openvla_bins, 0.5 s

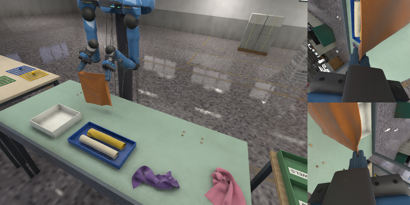R -559 -246 1129, -45 89 -4, -22 -15 -96, 2. L -322 -164 1049, -3 98 -20, 39 19 90, 6. Base. Camera 824, 8 -81 -58

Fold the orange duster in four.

128 128 128 128 128 128 1 128 128 128 128 128 128 0 128 128 128
